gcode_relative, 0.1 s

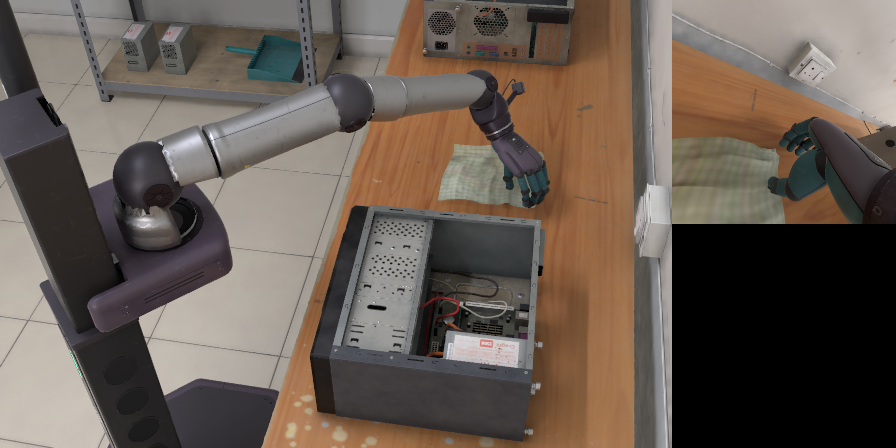R 770 -129 35, -2 -3 -100, 25 -97 3, 48, tips 15 15 125, 21 78 126, 4 78 125, -13 79 122, -28 81 110. Camera -205 -1105 1252, 35 63 -69, 84 -53 -7

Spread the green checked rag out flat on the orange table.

G91 G1 X-0.5 Y0.6 Z-0.8 A0.1 B0.3 C-0.7 S48.1
